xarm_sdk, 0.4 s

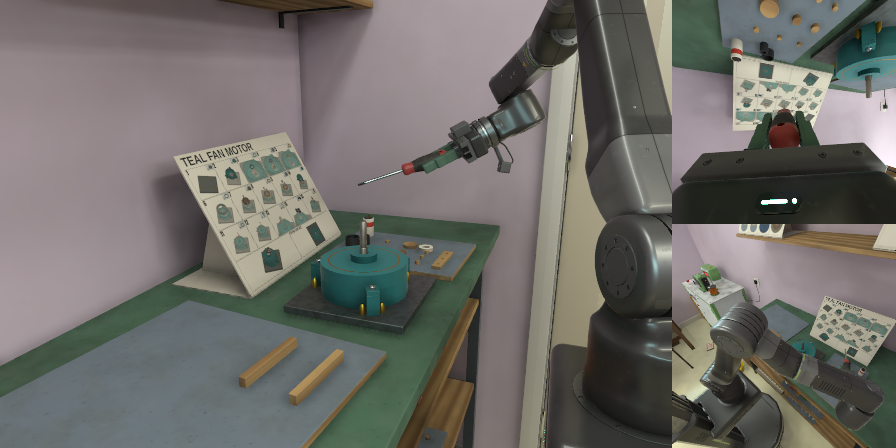R 446 -440 210, 82 33 -46, -41 91 -9, 33. Base. Camera 187 648 403, 39 -88 -28, -92 -40 -3
arm.set_servo_cartesian([446.2, -440.1, 210.0, -169.5, 62.0, -146.3])
arm.set_gripper_position(253)
base.move(0.0, 0.0, 0.0)

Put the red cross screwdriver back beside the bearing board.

arm.set_servo_cartesian([421.0, -491.7, 113.7, -176.6, 72.4, -175.5])
arm.set_gripper_position(177)
base.move(-0.1, 0.0, 0.0)
